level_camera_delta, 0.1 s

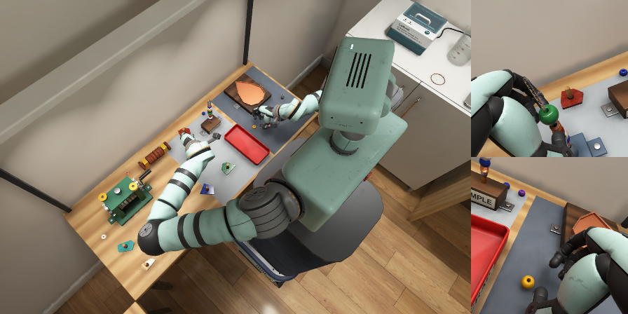R 128 1118 652, -31 93 -20, -54 0 84, 17, tips 14 19 90, 14 60 91, 6 37 62. L -117 1048 523, 22 92 33, 84 0 -55, 19, tips 14 -17 90, 14 -62 92, 5 -37 63. Base. Camera 1970, 3 91 41, 100 -3 0

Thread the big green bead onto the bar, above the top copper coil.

R500500500t499500500i500500500m500500499 L501500500500500500501t500500501i500500500m500499500 B500500500
